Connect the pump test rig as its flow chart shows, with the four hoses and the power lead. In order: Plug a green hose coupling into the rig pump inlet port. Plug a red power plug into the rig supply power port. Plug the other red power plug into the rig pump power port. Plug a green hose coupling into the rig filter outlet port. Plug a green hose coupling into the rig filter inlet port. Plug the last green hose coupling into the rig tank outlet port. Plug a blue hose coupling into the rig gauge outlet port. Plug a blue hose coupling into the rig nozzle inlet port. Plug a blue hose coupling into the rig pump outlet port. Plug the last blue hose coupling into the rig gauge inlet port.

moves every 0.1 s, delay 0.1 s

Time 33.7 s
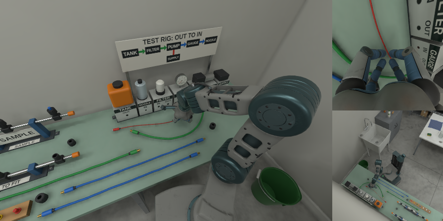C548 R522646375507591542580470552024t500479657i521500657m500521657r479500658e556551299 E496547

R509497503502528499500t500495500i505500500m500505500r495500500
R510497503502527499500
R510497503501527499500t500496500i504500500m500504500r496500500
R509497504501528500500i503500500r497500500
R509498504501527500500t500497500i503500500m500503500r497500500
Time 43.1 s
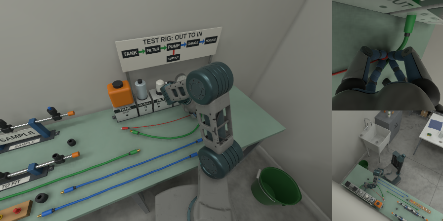C548 R549654392557578528580455460017t500483656i512500653m500518656r481500656e529558327 E496547

hold
hold
R500494500i498500499m500490495r512500495
R501486501
R506475503499495502500t500504498i501500500m500493497r509500496
R511467504497489503500t500501500i503500502m500499500r504500498
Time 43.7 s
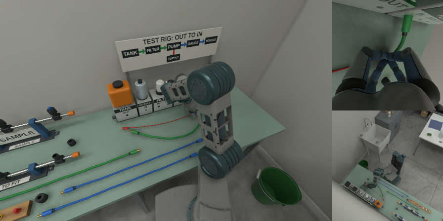C548 R550650392556578528581456461009t500485655i509500652m500513653r485500655e532556324 E496547

R520461507495482505500i504500502m500501501r503500499
R525459510494476507500i502500501m500499500r501500500
R530460512494473508500t500499502i504500504m500503503r497500504
R526469509495477507500t500499503i503500504m500502504
R513485505497488504500t500500502i502500503m500501503r499500503
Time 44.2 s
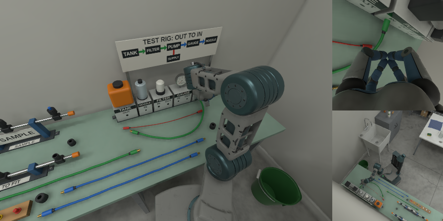C547 R562629398532587538593465503012t500485657i515500656m500516656r485500656e552551308 E496547

Rt500503501i498500501m500498501r503500501e508500499
Rt500501500i499500500m500499500r501500500
Rt500504498i494500497m500494497r505500497
Rt500501500i499500500m500499500r501500500
Rt500500501i501500501r499500501
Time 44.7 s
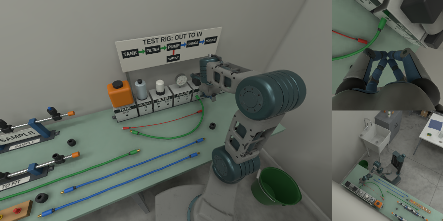C548 R562628398530588538594466506006t500488657i512500656m500513656r488500656e555551307 E496547

R497501498500502500500t500499501i501500501r499500501
R493504495500505500500t500497500i502500501m500502501r497500501
R486507492500509500500t500496499i503500500m500503500r497500500
R481509489499512501500t500498500i502500500m500502500r498500500
R478511487499514501500t500495500i505500500m500505500r495500500
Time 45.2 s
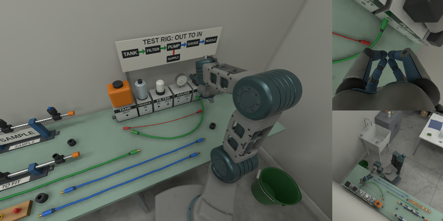C548 R558630395533588535594466497012t500484657i515500657m500515658r485500658e551551309 E496547

R478512486499515501500t500498500i503500500m500503500r497500500
R478511487499514501500t500493500i507500500m500507500r493500500
R479511487499514500500t500498500i503500500m500502500r497500500
R482514488499513500500t500494500i507500500m500506500r493500500
R484516490499511501500m500505500
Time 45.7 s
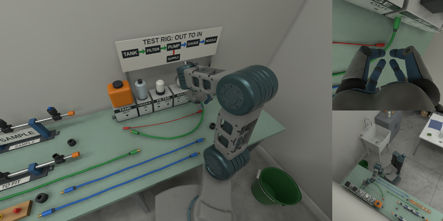C548 R546637387540589523590467471025t500478657i522500657m500522658r478500658e542552314 E496547

R489516493499507501500i504500500
R494514496500504500500
R498510498500501500500
hold
hold
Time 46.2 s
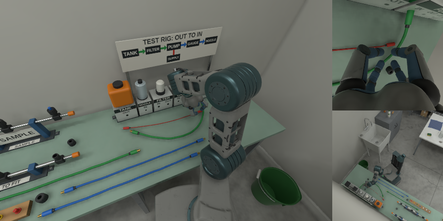C548 R543644385541589520588468464032t500474657i526500657m500526658r474500658e539553316 E496547

hold
hold
R501504504502500497500
R503509508504500493500
R504514511505500489500
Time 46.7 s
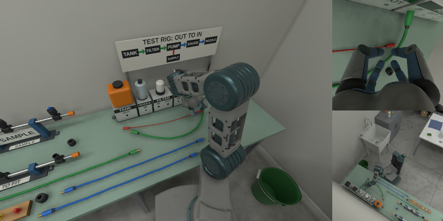C548 R544646387547585523585463463032t500474657i526500657m500526658r474500658e536554318 E496547

R507516512506500487500
R508517511505500490500
R509515508503500495500
R510510505
R510506504
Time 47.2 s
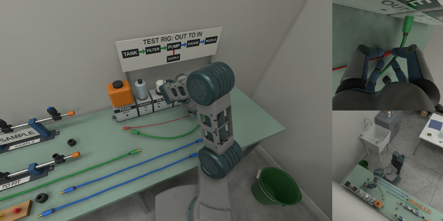C548 R548653392556578528580456461032t500474657i526500657m500526658r474500658e529558327 E496547

R508504504
R506502504t500505500i495500500m500495500r505500500
R503502502
R500502500t500504500i495500500m500495500r504500500
R498502499t500504500i495500500m500495500r504500500
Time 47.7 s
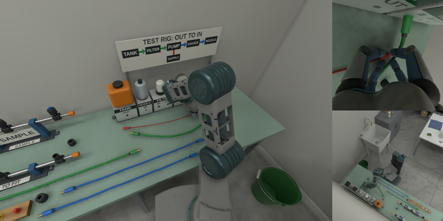C548 R551654393556578528581456461023t500480657i521500657m500521658r479500657e530558328 E496547

R498502500t500499500i495500500m500494500r499500500
Rt500501500i498500499m500497499r502500500
R499502500t500506498i493500497m500491496r508500497
Rt500509496i488500494m500487493r514500494
Rt500510495i487500493m500486492r515500492
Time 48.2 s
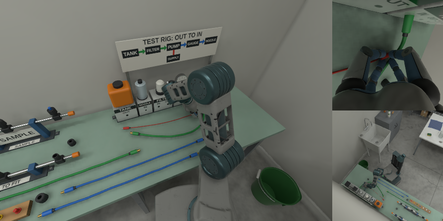C548 R550654393556578528580456461013t500482657i513500655m500513655r481500657e530558328 E496547

Ri491500495m500490495r515500493
Rt500509496
hold
hold
R497500499
R493499497
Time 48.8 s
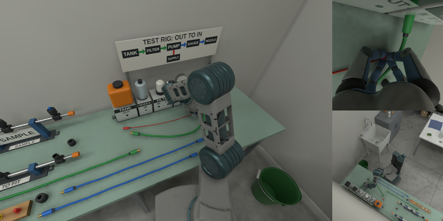C548 R550654393556578528581456461009t500482657i510500653m500510654r482500657e529558328 E496547

R488497494
R485495492t500507497i496500498m500496498r513500494
R484492490t500504499i500500501m500501500r508500497
R484490489t500503499i502500501m500502501r506500497
R489484492m500501500r507500497
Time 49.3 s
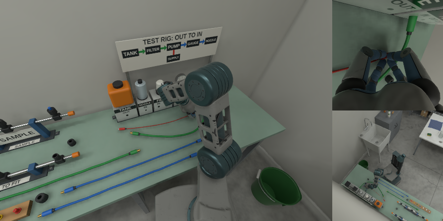C548 R543652389556578528581456461011t500482657i511500654m500512654r481500657e527556324 E496547

R494479495t500504498m500499500
R499475498i499500500
R502475499
R502479500
R502485500
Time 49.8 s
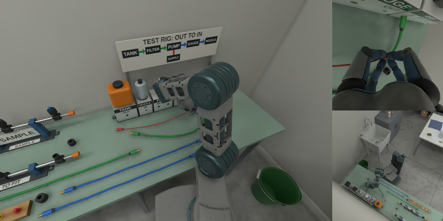C548 R542640387556578528581456461011t500482657i512500655m500512655r481500657e529554318 E496547

R501492500
hold
hold
hold
hold
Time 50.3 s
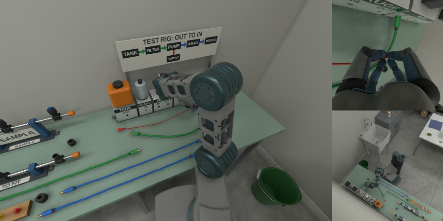C548 R542637387556578528581456461011t500482657i512500655m500512655r481500657e530554318 E496547

R508497504499494501500
R517493508497487503500
R527489511495481506500t500505498i499500499m500498499r508500496
R533488514494475508500t500506497i497500498m500497498r510500495
R538489516493472509500t500507497i496500498m500495498r511500495
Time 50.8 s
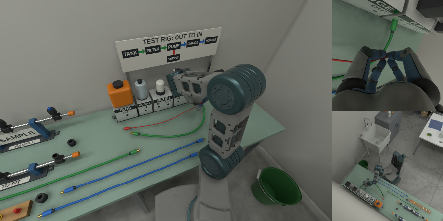C548 R553633393539585536592461492010t500482657i511500654m500512654r482500657e545551310 E496547

R541490518494472509500t500508497i495500497m500494497r512500494
R542492519494472508500t500509496i494500496m500493496r514500493e541500489
R543495520495471507500t500509496i492500496m500492496r515500493
R545498519499471505500
R545500519503472503500
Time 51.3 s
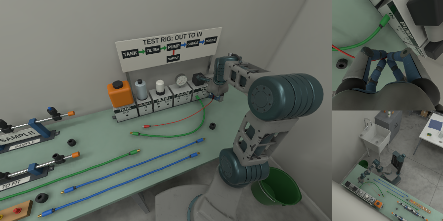C548 R573630402511591541588472538008t500483657i510500654m500510654r482500657e564552306 E496547

R544501519507472501500
R544504519510471500500
R543507519511471499500
R541509519511472499500
R533512520509476500500
